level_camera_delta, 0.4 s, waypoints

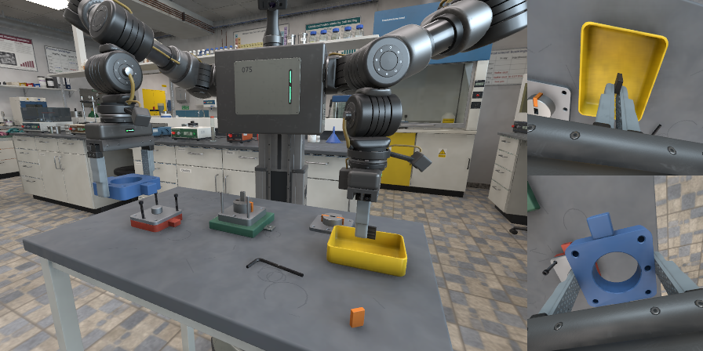R -272 137 514, 0 100 0, -44 0 -90, 92. L 183 213 461, 0 100 0, -44 0 -90, 5. Camera 267, 0 23 97, 100 0 0

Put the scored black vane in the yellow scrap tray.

R500496500500501499490 L501535500500500501495
